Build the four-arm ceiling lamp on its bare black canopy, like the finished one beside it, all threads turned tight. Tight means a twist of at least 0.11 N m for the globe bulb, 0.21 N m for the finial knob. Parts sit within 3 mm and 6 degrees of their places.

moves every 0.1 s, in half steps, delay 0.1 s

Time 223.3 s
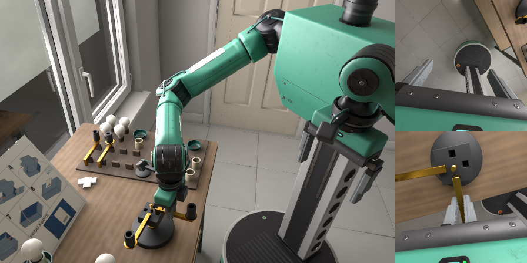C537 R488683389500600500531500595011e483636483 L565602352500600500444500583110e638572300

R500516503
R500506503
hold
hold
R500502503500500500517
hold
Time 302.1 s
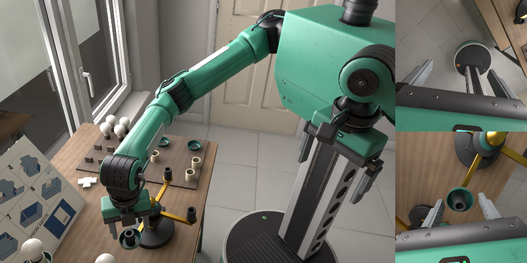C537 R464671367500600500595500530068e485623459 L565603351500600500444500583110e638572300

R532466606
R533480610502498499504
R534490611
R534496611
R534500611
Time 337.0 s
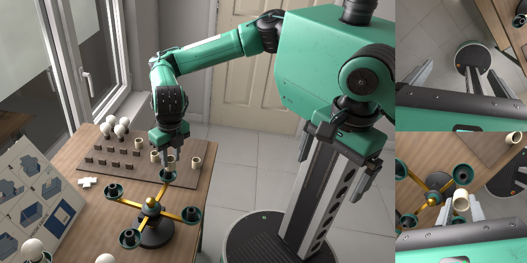C537 R484655414500600501574499567032e473621504 L565602352500600500444500583110e638572300

R457488403
R457494403
R457500403
R457506403
R458514405497502503500
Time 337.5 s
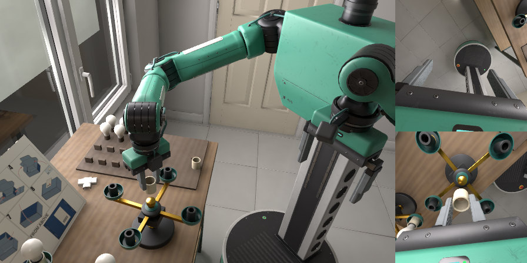C537 R473652387501600501574499567032e474616479 L565602352500600500444500583110e638572300

R461524411
R464536421
R475542448
R488542476
R495528497
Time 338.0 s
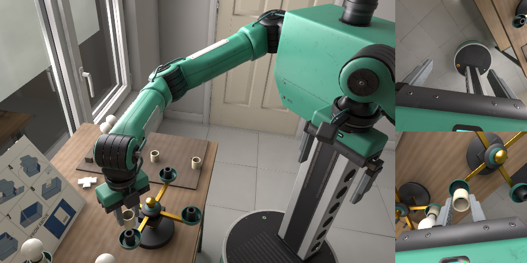C537 R464659365500600501575499566032e482612457 L565603351500600500444500583110e638572300

hold
hold
hold
R506500501
R507500499
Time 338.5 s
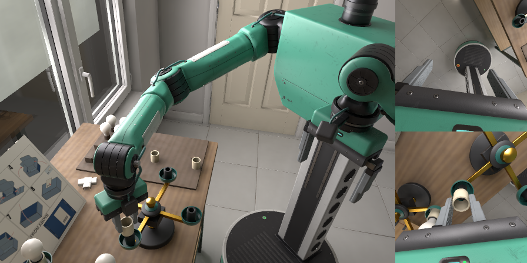C537 R463663364500600500575500566032e482614456 L565602352500600500444500583110e638572300

R507502502
R503504503
R501510504
R501516504
R501536504
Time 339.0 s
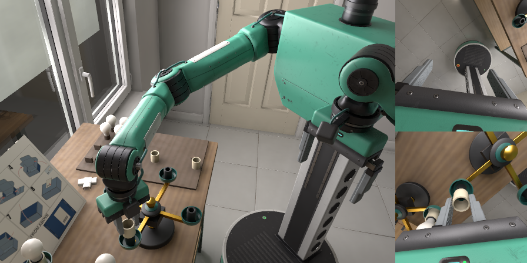C537 R464664364500600500575500566032e483614456 L565602352500600500444500583110e638572300

R501552504
R503544503
R500520503
R500504503
R501500504
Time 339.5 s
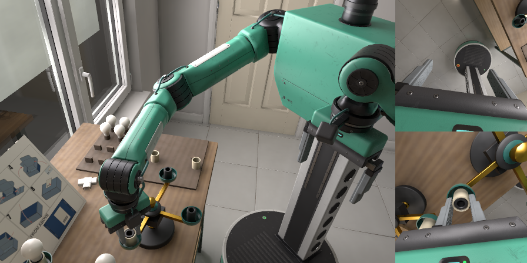C537 R464674364500600500575500566032e485618456 L565602352500600500444500583110e638572300

hold
hold
R501500504500500500510
hold
hold
hold
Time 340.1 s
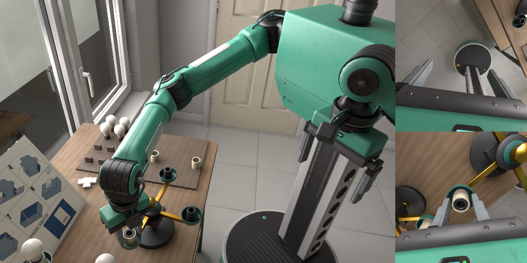C537 R464674364500600500575500566042e485619456 L565603352500600500444500583110e638572300

R501492502
R501470504
R505444509
R512436534
R524442561
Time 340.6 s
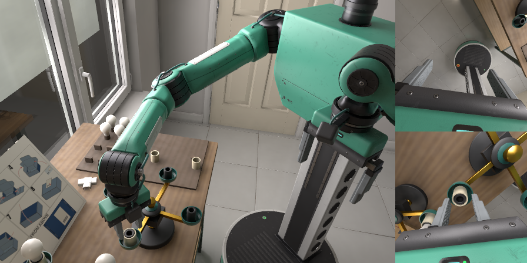C537 R464667365500600500575500566042e483616457 L565602351500600500444500583110e638572300

R535458587
R541472601502500499504
R543486610
R546494610
R547500611
